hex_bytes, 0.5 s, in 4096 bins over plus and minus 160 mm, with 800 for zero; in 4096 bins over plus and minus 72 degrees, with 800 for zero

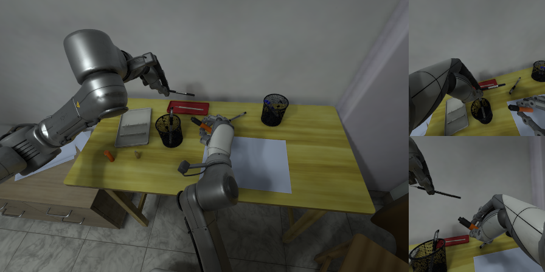R -22 470 418, -38 51 78, 54 -56 63, 9, tips 16 33 135, 25 59 135, 5 59 134, -12 69 132. L -130 361 460, 31 94 10, 4 10 -99, 0, tips 17 -44 134, 17 -60 135, 7 -49 68, -11 -46 60. Base. Camera 627, -4 78 62, 100 6 0

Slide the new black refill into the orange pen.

800800800800800800FFA8008008008008008008008008008008008007848C172D72F5E37E7FFF800800800800800800800800800800800800800800800
